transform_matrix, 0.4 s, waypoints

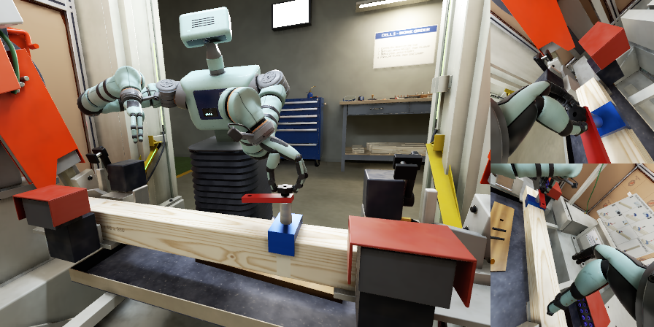R 527 -112 798, -1 0 -100, 82 58 -1, 81, tips 13 -10 103, 18 89 104, 3 90 105. L 641 343 698, 0 -1 -100, 14 -99 1, 31, tips 12 -15 105, 17 -59 105, 4 -58 105. Base. Camera 1166 413 870, -93 -29 -21, -28 96 -4
right matrix: -0.576 0.817 -0.007 0.527 0.817 0.576 -0.004 -0.112 0.001 -0.008 -1.000 0.798; gripper: 0.081; thumb: 0.013 -0.010 0.103; index: 0.018 0.089 0.104; middle: 0.003 0.090 0.105
left matrix: 0.990 0.144 -0.001 0.641 0.144 -0.990 -0.009 0.343 -0.002 0.009 -1.000 0.698; gripper: 0.031; thumb: 0.012 -0.015 0.105; index: 0.017 -0.059 0.105; middle: 0.004 -0.058 0.105
base: 0.000 0.000 0.000

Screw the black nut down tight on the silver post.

right matrix: -0.576 0.817 -0.006 0.527 0.817 0.576 -0.004 -0.112 0.000 -0.008 -1.000 0.798
left matrix: 0.998 -0.065 0.000 0.641 -0.065 -0.998 0.004 0.343 0.000 -0.004 -1.000 0.700; gripper: 0.013; thumb: 0.013 -0.033 0.101; index: 0.017 -0.051 0.103; middle: 0.004 -0.054 0.103
